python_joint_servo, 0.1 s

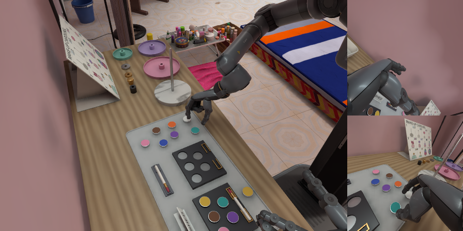R joints -4 59 -15 117 -165 73 -70, 488 -330 842, 35 20 -92, 41 -91 -4, 28, tips 17 16 124, 26 77 125, 6 44 75, -13 40 67. L joints 5 35 -6 101 -75 33 -148, 584 138 1108, 18 -98 7, -97 -17 16, 96, tips 17 13 122, 29 -106 124, 6 -107 125, -18 -107 121. Torso joints 698. Camera 850 243 1544, -29 -64 -71, -89 46 -4
right.servo_j([-0.075, 1.035, -0.268, 2.044, -2.872, 1.277, -1.219])
right.gripper.move(0.028)
right.move_thumb(0.017, 0.016, 0.124)
right.move_index(0.026, 0.077, 0.125)
right.move_middle(0.006, 0.044, 0.075)
right.move_ring(-0.013, 0.040, 0.067)
left.servo_j([0.079, 0.603, -0.101, 1.762, -1.314, 0.573, -2.576])
left.gripper.move(0.096)
left.move_thumb(0.017, 0.013, 0.122)
left.move_index(0.029, -0.106, 0.124)
left.move_middle(0.006, -0.107, 0.125)
left.move_ring(-0.018, -0.107, 0.121)
torso.move(0.698)

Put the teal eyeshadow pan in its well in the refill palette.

right.servo_j([-0.065, 1.052, -0.291, 2.039, -2.865, 1.266, -1.200])
right.move_index(0.026, 0.078, 0.125)
left.servo_j([0.079, 0.603, -0.101, 1.762, -1.314, 0.574, -2.577])
